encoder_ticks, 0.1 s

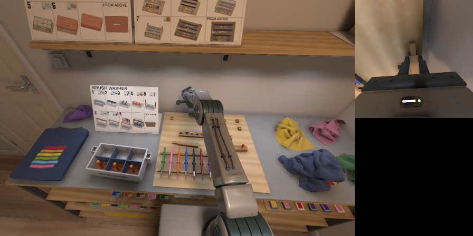R joints -8 77 7 45 -30 52 -62, 794 63 33, 22 -26 -94, 97 -1 22, 23. Torso joints 609. Base. Camera 3 154 801, 69 3 -72, 5 -100 0
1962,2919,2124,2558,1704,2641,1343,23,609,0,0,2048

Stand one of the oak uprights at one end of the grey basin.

1962,2924,2125,2552,1705,2643,1341,0,608,0,0,2048
